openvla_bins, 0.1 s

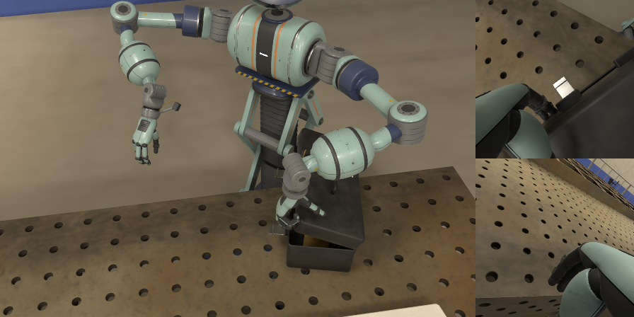R -297 -10 1500, 3 71 70, -43 64 -63, 43, tips 15 18 124, 24 76 125, 6 75 126, -10 40 66. L 189 170 1236, 63 61 48, 76 -35 -54, 96, tips 15 9 124, 24 -102 126, 7 -102 125, -10 -41 67. Camera 1212, -4 -71 -71

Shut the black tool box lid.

128 128 128 128 128 128 114 128 128 128 128 128 128 128 128 128 128 128 128 126 133 134 128 129 126 255 128 128 128 128 128 128 128 128 128 128 128 128
